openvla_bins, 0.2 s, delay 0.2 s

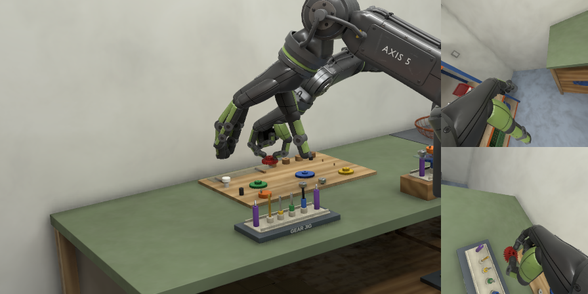R 116 28 1754, 2 96 28, -92 -9 38, 8, tips 18 30 108, 19 60 109, 6 45 63, -10 42 56, -22 42 51. L 66 3 1081, 6 96 27, 94 3 -34, 96, tips 15 12 123, 21 -106 124, 4 -106 125, -13 -107 122, -28 -104 102. Base. Camera 1517, -6 -96 -26

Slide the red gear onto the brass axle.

128 138 129 128 128 128 0 128 128 128 128 128 128 128 128 128 128 128 128 128 128 128 128 128 128 128 128 128 255 128 128 128 128 128 128 128 128 128 128 128 128 128 128 128 128 128 128
